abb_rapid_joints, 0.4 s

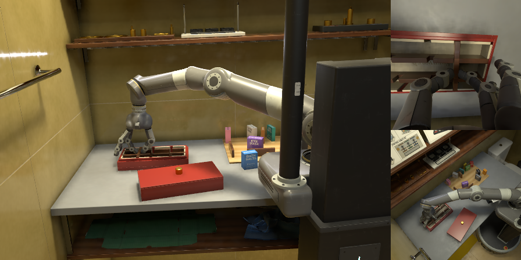R joints -40 71 21 32 -44 90 -59, 596 573 59, 0 7 -100, 11 99 7, 4, tips 0 -15 175, 30 95 176, 0 13 177, -30 94 176. Torso joints 720. Camera -865 492 606, 95 -11 -31, -13 -99 -4
MoveAbsJ [-40.2,71.0,20.9,32.3,-44.2,89.8,-59.0], vmax, fine, tool0;
g_MoveTo 4.1;
Set_thumb [0.0,-14.6,175.0];
Set_index [30.3,95.3,175.9];
Set_middle [0.0,12.8,177.3];
Set_ring [-30.3,94.5,176.4];
Set_torso [720.5];

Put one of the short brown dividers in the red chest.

MoveAbsJ [-40.2,71.2,20.9,32.4,-44.1,89.4,-58.9], vmax, fine, tool0;
g_MoveTo 0.0;
Set_thumb [0.0,2.4,167.0];
Set_index [30.3,94.3,175.9];
Set_middle [0.0,-15.2,163.3];
Set_ring [-30.3,94.1,175.9];
